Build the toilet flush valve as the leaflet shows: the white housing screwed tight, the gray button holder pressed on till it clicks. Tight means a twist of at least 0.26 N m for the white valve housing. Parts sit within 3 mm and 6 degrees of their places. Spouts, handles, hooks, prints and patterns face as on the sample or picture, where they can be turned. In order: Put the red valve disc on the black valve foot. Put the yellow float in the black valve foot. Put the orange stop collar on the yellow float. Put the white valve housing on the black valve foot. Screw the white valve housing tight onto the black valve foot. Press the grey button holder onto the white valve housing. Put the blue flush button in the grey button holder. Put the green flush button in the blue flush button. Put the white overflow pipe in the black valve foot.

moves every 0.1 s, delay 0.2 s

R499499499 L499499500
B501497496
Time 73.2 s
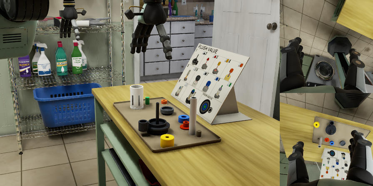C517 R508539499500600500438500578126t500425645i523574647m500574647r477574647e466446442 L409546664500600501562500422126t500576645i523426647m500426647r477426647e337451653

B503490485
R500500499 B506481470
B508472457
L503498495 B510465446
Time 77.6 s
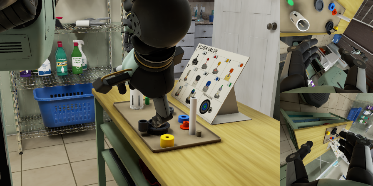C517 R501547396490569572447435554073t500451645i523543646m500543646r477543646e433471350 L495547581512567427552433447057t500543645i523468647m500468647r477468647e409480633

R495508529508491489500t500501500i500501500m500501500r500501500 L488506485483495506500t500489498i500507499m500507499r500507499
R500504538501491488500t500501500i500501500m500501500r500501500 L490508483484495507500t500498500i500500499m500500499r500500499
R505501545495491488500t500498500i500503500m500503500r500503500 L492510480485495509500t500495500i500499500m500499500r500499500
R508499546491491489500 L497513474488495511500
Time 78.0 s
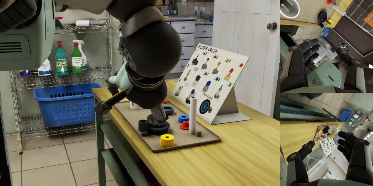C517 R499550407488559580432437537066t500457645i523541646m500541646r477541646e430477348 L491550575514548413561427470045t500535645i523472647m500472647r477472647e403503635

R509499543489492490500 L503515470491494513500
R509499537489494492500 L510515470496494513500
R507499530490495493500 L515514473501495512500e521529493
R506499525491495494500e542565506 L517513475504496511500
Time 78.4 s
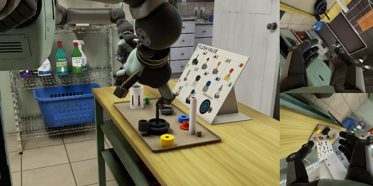C517 R502550426489571569418454534070t500455645i523543646m500543646r477543646e436485346 L491556563514535407575436487044t500532645i523470647m500470647r477470647e402519633

R505499521492496496500e540550511 L514511480505497509500
R504499518493496497500e534520511 L512508485506497507500
R503499516493496497500e527502510 L511507487506497506500
R502500517493496496500e527497510 L511507487506497506500
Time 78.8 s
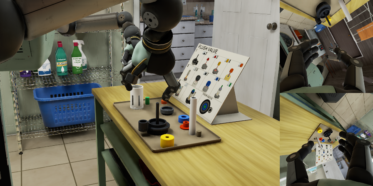C517 R505550435492581559412466534070t500455645i523543646m500543646r477543646e452507349 L498561553514542410585449489044t500532645i523470647m500470647r477470647e411530630

R503501517493496497500e527492511 L513508487507497506500
R505501518492496497500e529487513 L515509486508497506500
R506501519491496496500e530483515 L516509486509496506500e529503493
R505502522490495496500e534479520 L518510484510495507500e532496493
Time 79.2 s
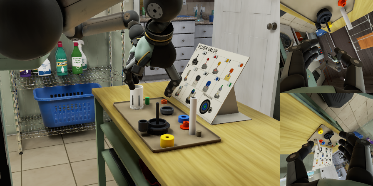C517 R507551443492587549409474532070t500455645i523543646m500543646r477543646e463506353 L504565548513552415590458488044t500532645i523470647m500470647r477470647e421535627

R506504525488493496500e540473528 L522512482512494508500e540493490
R507507526485492495500e544469536 L524515480514494509500e547491486
R507510525484492495500e542469541 L524515481515494509500e548488483
R505513522485492496500e537472544 L524515482516493508500e547485480
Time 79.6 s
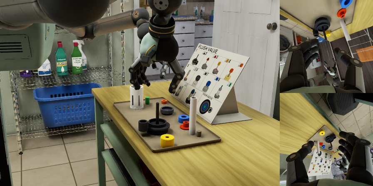C517 R510553452495595532405486527070t500455645i523543646m500543646r477543646e478496362 L514571541512566426595471490044t500532645i523470647m500470647r477470647e435535623

R503516518485491497500e533475546 L522515482516492508500e546482477
R502518513487492497500e526480542 L521515483516492507500e545480475
R501517508490493497500e517485532 L521516484516493506500e544478471
R499512503494496499500e510490520 L520516484516493506500e542477468
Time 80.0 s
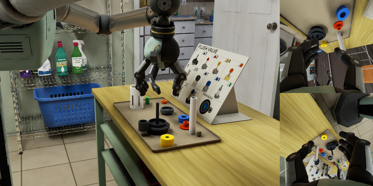C517 R513559460498600508401497516070t500455645i523543646m500543646r477543646e495484381 L525579533509583444599486495044t500532645i523470647m500470647r477470647e456529615

L519516485516492506500e540475464
L517518486516492505500e537475461
R499499499500500499500 L516519487517491504500e534476457
L514520489517491504500e530479453
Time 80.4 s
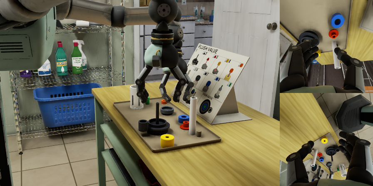C517 R514564461500600500401500511070t500455645i523543646m500543646r477543646e499479391 L534587528505594466600497505044t500532645i523470647m500470647r477470647e474518602

L511521491516491503500e526482452
L508520493515492502500e521485453
L504518496512493502500e513490461
L501512498508495501500e508497473
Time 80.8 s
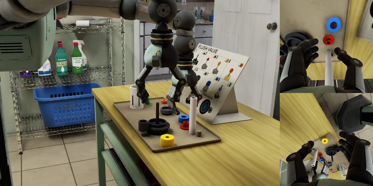C517 R514564461501600500401501511070t500455645i523543646m500543646r477543646e499479391 L540596524502600491598500518044t500532645i523470647m500470647r477470647e488509583

Le504501487
L499500501
hold
hold
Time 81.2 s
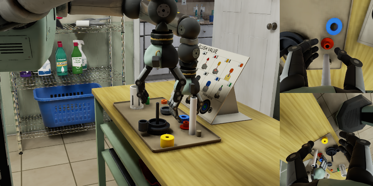C517 R514564461501600500401501511070t500455645i523543646m500543646r477543646e499479391 L541601523500600501597499524044t500532645i523470647m500470647r477470647e492506571

hold
hold
R498499501 L498499500
hold
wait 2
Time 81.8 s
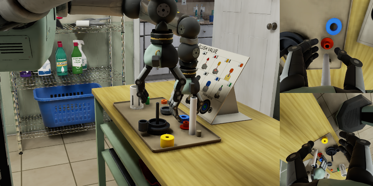C517 R513563461501600500401501511070t500455645i523543646m500543646r477543646e499479391 L541601523500600501597499524044t500532645i523470647m500470647r477470647e492506571

L500507500t500496500i500504500m500504500r500504500e500499495
L501513501499500499500t500493500i500507500m500507500r500507500e502499495
R498499500 L501513501t500490500i500510500m500510500r500510500e501501496
R498499500 L499510501t500488500i500512500m500512500r500512500
L499505500t500497499i500502499m500502499r500502499
